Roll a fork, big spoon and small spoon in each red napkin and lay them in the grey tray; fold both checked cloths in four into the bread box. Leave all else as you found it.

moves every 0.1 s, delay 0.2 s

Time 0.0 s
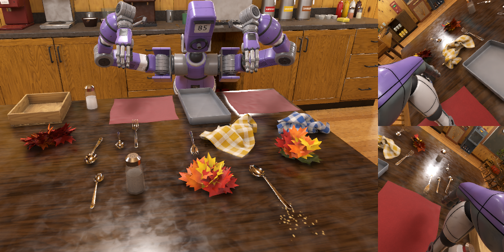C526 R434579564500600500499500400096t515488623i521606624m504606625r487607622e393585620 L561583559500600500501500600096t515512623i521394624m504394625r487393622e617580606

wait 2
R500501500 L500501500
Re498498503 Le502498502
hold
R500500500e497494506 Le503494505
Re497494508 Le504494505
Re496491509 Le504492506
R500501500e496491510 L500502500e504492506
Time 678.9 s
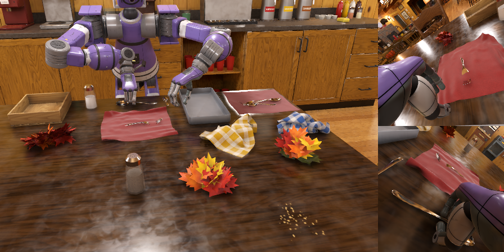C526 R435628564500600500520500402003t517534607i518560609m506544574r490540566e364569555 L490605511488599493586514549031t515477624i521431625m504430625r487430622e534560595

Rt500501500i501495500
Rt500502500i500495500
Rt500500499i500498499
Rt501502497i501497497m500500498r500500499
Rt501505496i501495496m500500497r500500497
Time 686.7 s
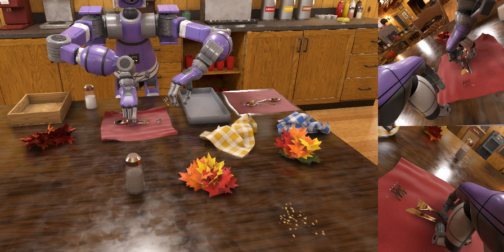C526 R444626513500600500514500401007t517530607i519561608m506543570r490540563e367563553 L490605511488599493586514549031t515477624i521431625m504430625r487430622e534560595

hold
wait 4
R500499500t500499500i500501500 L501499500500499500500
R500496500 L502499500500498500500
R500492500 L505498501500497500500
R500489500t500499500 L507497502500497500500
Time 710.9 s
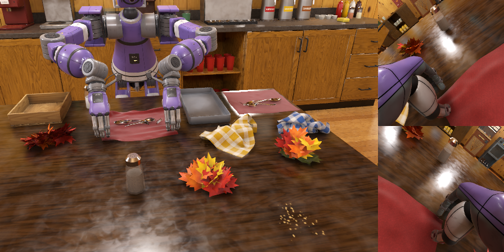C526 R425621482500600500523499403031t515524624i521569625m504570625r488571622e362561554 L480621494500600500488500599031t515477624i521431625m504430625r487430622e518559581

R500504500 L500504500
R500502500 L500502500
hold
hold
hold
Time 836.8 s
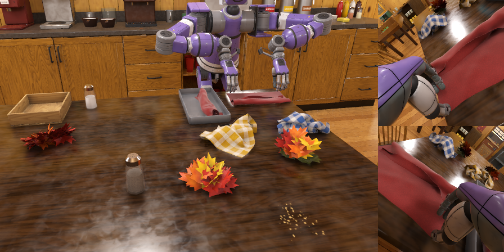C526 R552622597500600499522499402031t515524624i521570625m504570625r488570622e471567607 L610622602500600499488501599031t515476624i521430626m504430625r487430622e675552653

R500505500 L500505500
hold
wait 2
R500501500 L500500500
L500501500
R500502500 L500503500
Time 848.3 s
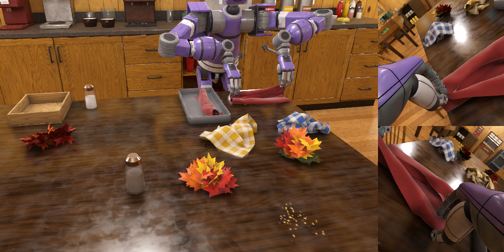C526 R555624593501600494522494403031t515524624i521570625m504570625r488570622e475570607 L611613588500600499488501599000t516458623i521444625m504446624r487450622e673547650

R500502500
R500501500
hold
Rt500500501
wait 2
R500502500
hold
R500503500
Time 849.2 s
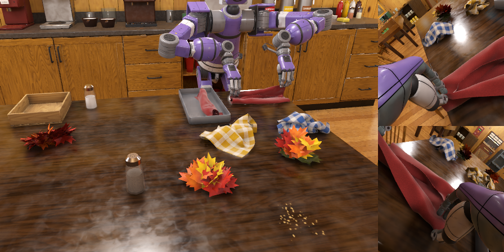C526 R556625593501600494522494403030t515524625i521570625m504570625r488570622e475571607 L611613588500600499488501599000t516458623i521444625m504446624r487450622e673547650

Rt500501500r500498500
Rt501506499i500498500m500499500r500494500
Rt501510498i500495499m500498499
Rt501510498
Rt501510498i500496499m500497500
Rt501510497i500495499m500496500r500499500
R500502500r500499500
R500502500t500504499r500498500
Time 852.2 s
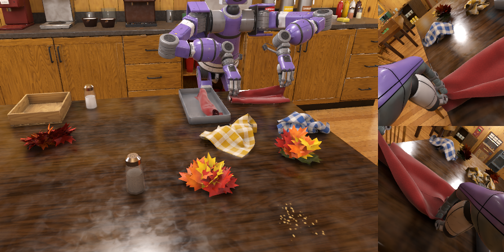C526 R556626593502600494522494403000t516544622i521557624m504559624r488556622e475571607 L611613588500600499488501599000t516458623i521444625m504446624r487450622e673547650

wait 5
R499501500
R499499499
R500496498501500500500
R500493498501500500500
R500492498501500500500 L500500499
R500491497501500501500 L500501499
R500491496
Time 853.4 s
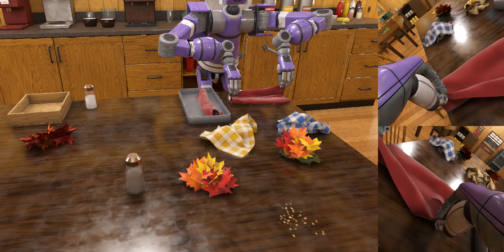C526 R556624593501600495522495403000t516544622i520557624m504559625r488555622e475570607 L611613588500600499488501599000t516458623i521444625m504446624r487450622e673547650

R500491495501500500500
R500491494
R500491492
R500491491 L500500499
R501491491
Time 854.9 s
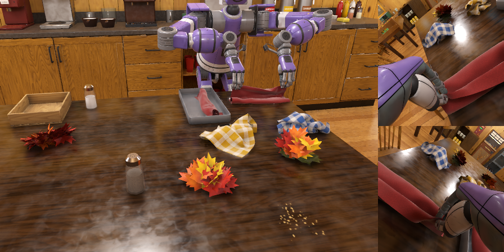C526 R556613579501600497522497403000t516544622i520557624m504559625r488555622e474562605 L612613585500600499488501599000t516458623i521444625m504446624r487450622e672547648

R500500489 L501501492
R501502489 L501502491
R501503489 L501502491
R501503489 L501502491
R501502490 L501502491
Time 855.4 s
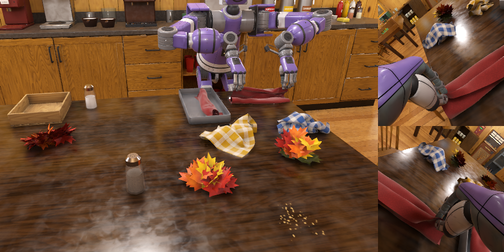C526 R557612573501600497522497403000t516544622i520557624m504559625r488555622e475562605 L612614581500600499488501599000t516458623i521444625m504446624r487450622e671547647

R501502491 L501502492
R501502492 L501502493
R501501494 L501501495
R501500496 L500500497
R500500498e501496499 Le497496499
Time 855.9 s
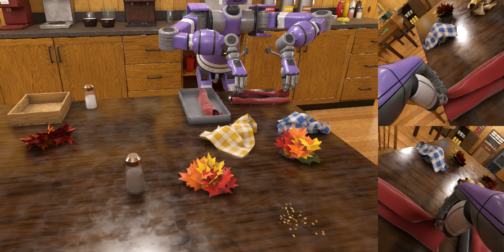C526 R557614568501600497522497403000t516544622i520557624m504559625r488555622e476563604 L613615577500600499488501599000t516458623i521444625m504446624r487450622e670548645

L500500499
hold
hold
hold
hold
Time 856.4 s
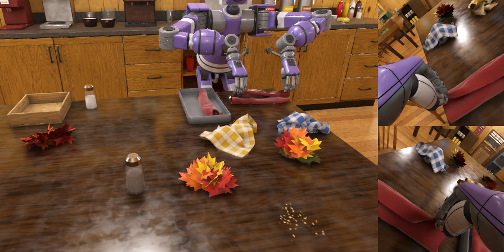C526 R557614567501600497522496403000t516544622i520557624m504559625r488555622e476562604 L613615575500600499488501599000t516458623i521444625m504446624r487450622e669547644

R500500499 L500500499
R500500497501500500500 L501501497
R501501495 L501501496
R501501494 L501501495
R501500494501500500500 L501501494501500500500
R500500494 L501501494
R500500494 L501500494
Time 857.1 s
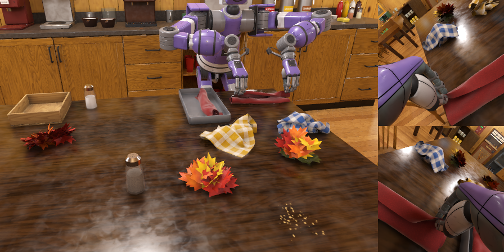C526 R557614565501600497522497403000t516544622i520557624m504559625r488555622e476562604 L613615574500600499488501599000t516458623i521444625m504446624r487450622e669547643

R500501493501500501500 L501501494
R501501493 L501501494
R501500494501500500500 L501501494
R501500494501500500500 L501501494501500500500
R501501494502500501500 L501501494502500500500
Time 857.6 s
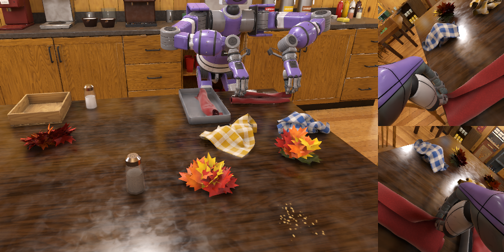C526 R557614561500600499522499403000t516544622i520557624m504559625r488555622e478562603 L614616571500600500488500599000t516458623i521444625m504446624r487450622e667548642

R501501493503500501500 L501501493503500500500
R500501493503500500500 L502501493503500500500
R500501493503500500500 L501501493503500501500
R501501494503500501500 L501501493503500501500
R501501494503500501500 L501501493503500500500
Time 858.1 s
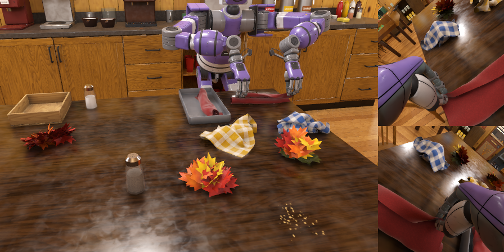C526 R558615558499600504522504403000t516544622i520557624m504559625r488555622e480561602 L614616567500600504488496599000t516458623i521444625m504446624r487450622e666547640

R501501494503500501500 L501501494503500500500
R500501495503500501500 L501501495503500500500
R500501496 L501501497
R500501498501500500500 L501501498501500500500
hold
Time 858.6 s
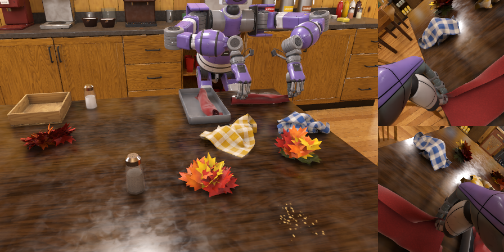C526 R558615555498600509522510403000t516544622i520557624m504559625r488555622e482561601 L615617564499599510488490599000t516458623i521444625m504446624r487450622e663547637

hold
hold
hold
R500500499
hold
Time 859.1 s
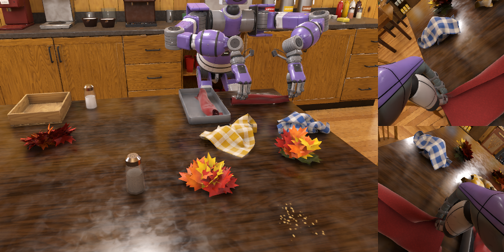C526 R558616555498599510522511403000t516544622i520557624m504559625r488555622e483561601 L615617564499599511488489599000t516458623i521444625m504446624r487450622e663547636

R500500500
hold
R500500499501500500500 L500500499501500500500
R500501498502500501500 L500501499502500501500
R500503497504500501500 L500502497504500501500
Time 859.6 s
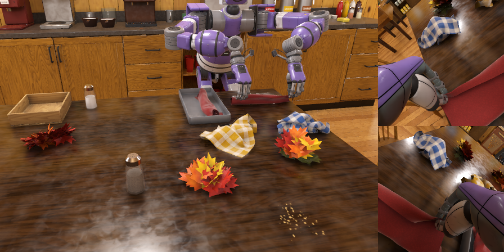C526 R558616555498599510522511403000t516544622i520557624m504559625r488555622e483561601 L615617564499599511488489599000t516458623i521444625m504446624r487450622e663547637

R501504497505500501500 L501503496506500500500
R500504495507500502500 L501504496507500501500e491496491
R500504494508500502500 L501504495508500501500e490498490
R501505494508500502500e512497496 L501504495508500501500e490501490
R501506495508500502500 L500505496508500501500
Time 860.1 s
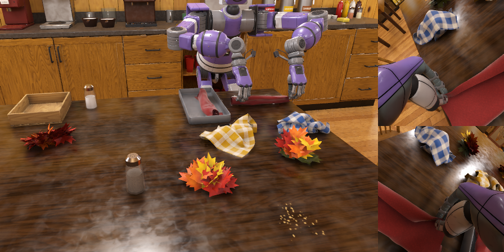C526 R558617553495598520522520405000t516544622i520557624m504559625r488555622e486561600 L615619563498598521488479597000t516458623i521444625m504446624r487450622e660547634

R501505496507500502500 L500505496507500501500
R500507497507500502500 L501506497507499501500
R500507497506500501500 L501506498507500501500
R500507498506500501500 L500506498506500501500
R500507498506501502500 L500506498506500500500
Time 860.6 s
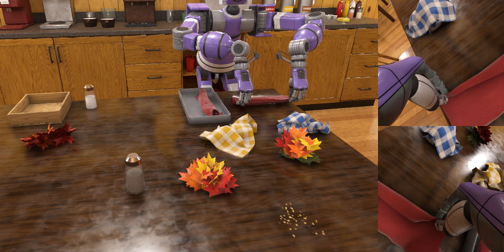C526 R558620551492594533521534408000t516544622i520557624m504559625r488555622e492561598 L615621561496594534488466593000t516458623i521444625m504446624r487450622e655548629

R500507498506501502500 L500506498506500500500
R500506498506500501500 L500505499506500501500
R500505499505499501500 L500504499505500501500
R500504499503500501500 L500503499504500500500
R500503499502500501500
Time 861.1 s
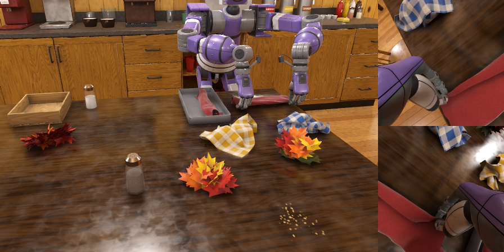C526 R558624551490589544520545413000t516544622i520557624m504559625r488555622e498563597 L615624561495589544489455589000t516458623i521444625m504446624r487450622e651551626

R500501499501500500500 L500501500501500500500
hold
hold
hold
hold
hold
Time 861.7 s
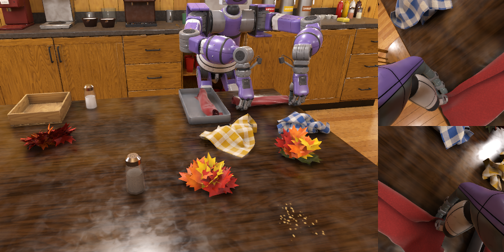C526 R558624551490588546520547414000t516544622i520557624m504559625r488555622e500563597 L615624561495588547489453587000t516458623i521444625m504446624r487450622e649552624

Rt501508497i500493498 Lt500488496i499509497m500503499r500498500
R500500500499500500500t500499500i500499500m500501500r500505500 L500500499499500500500t500498499i499502499m500497500r500493500
R500500500498500500500t500489502i500505500m500505500r500509500 L500500499498500500500t499510501i500494500m500491501r500490500
R500499499497500499500t499485503i500508501m500506501 L500499499497500500500t499514501i500491500m500490500r500487500
R501499499496500499500t499486502r500507500 L501499499496500500500t499514501i500491500m500492500r500491500
R501499499496500499500t500493501m500503500 L501499499496500499500t499507500r500494500
R501499499496500499500r500502500 L501500499496500499500t500502500
R500499498496500499500 L500500498495500500500
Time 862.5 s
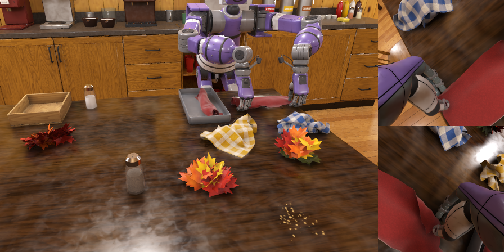C526 R558624550491590542520543412018t515530624i521564625m504564625r488564622e498563597 L615624560495590543489456589019t515470624i521437625m504436625r487437622e650552625

R500499498496500499500 L500499499495500500500
R501499499496500499500 L500499499495500499500i500499501
R501500498495500499500 L501499498496500499500
R500500498495500499500 L500499498496500500500e503494503
R500500497495500499500 L500499497495500500500e504495504
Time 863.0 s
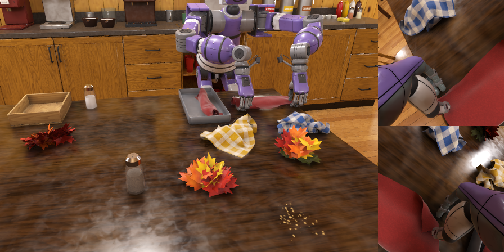C526 R559624549492593535521536409023t515528624i521565626m504566625r488566622e496563598 L616624559496593536489464593023t515472624i521434625m504434625r487434622e653551627

R501499497494500498500t500498500i500502500m500502500r500502500 L501499497494500499500t500502500i500499499m500498500r500498500
R502500495494500498500 L501501496493500499500
R502501495493500498500 L501501495493500499500i500499500
R501501494493500499500 L501501495493500499500
R501500494493500499500e497497500 L500501496493500499500
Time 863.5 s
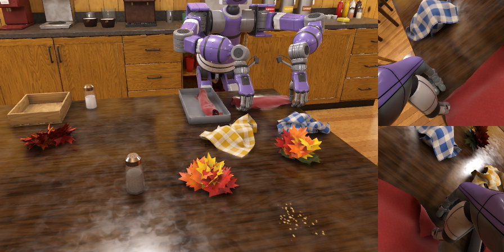C526 R559624547494597526521526406025t515527624i521567626m504567625r488567622e493564598 L616624557497597526489474596025t515473624i521434625m504433625r487433622e655550629

R502500494493500498500 L501501496493500499500
R502500495493500498500 L501500495493500499500
R502501495493500498500 L501500495493500499500
R502501494493500498500 L500501495493500499500
R501500495494500498500 L501501495493500499500
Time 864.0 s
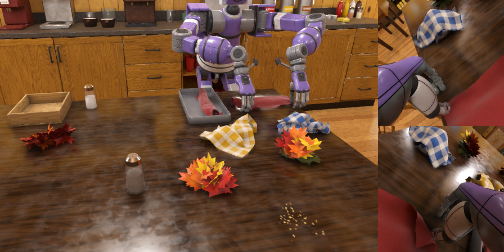C526 R560624544497599513522513403026t515526624i521567626m504568625r488568622e491564599 L617624554499599514488486598026t515474624i521433626m504432625r487432622e657550630

R501499495494500498500 L501499495493500500500
R501498495495500499500 L501497495495500500500
R501497495496500500500t500497500i500502500m500502500r500502500 L501496496497500500500t500503500i500497500m500497500r500497500
R500494495t500493500i500507500m500507500r500507500 L501495496498500500500t500507500i500493500m500493500r500493500
R499492496 L501493497e499494499
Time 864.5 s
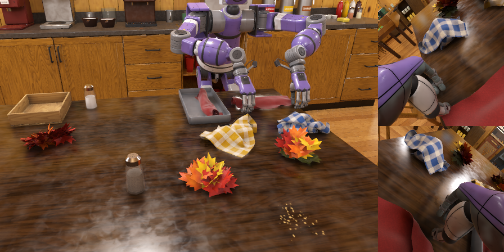C526 R561624540500600502522502402026t515526624i521567626m504568625r488568622e489565599 L617624551500600502488498599026t515474624i521433626m504432625r487432622e658552632

R498491499 L500492499
R497491501500501499500t500499500i500501500m500501500r500501500 L499491501500499499500i500498500r500498500
R496492505t500494500i500505500m500505500r500505500 L499491505t500506500i500494500m500494500r500494500
R495492508500501500500t500489500i500511500m500511500r500511500 L498491508500499500500t500512500i500488500m500489500r500488500
R495491511500501501500t500485500i500514500m500514500r500514500 L498490510t500514500i500486500m500486500r500486500
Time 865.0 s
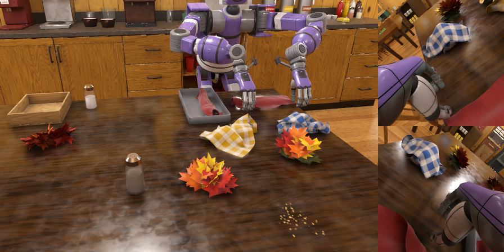C526 R560620539500600500522500402040t515520624i521574626m504574625r487575622e489563599 L617620550500600500488500599040t515481624i521426626m504426625r487425622e658549632

R495491512500501500500 L497491512500499500500
R494491512501502500500t500494500 L498491512501498500500
R494491512r500502500 L498491512
R494490513500501500500e492493502 L497491512500499500500
R494491513500501500500e492492502 L497492512500499500500
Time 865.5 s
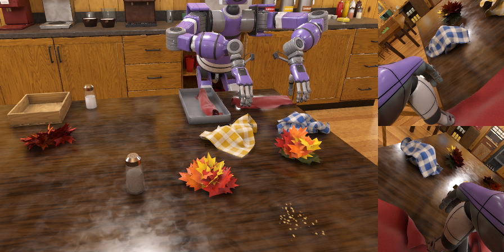C526 R558615544500600500520500402069t515505624i521588626m504589625r487589622e484562601 L616616555500600500485500599069t515495624i521411626m504411625r487410622e661547634

R495492511 L498492511501499500500
R496494509501501500500 L498493509501499500500
R497495507 L499495506
R498497504 L499497504500499500500
R499498502500501501500
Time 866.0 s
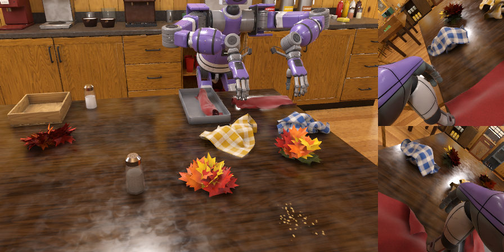C526 R555611551500600500518500402070t515504624i521589626m504589625r487590622e479559602 L615611561500600501483499599070t515495624i521411626m504411625r487410622e663545637

hold
R501500500500500500500
hold
L500500500
R499501500
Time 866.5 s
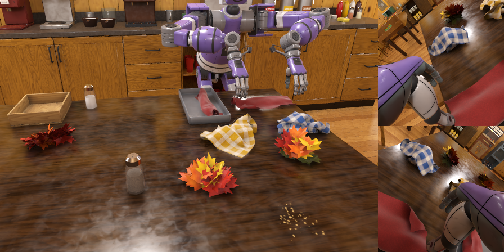C526 R555610552500600500517500401070t515504624i521589626m504589625r487590622e479558602 L615610562500600501482500598070t515495624i521411626m504411625r487410622e664544638

R499502502 L500501502
R499502505 L499502505
R499503510 L498504509e502497503
R498505513 L498505513
R497507516 L497507516
R497510519 L497510519
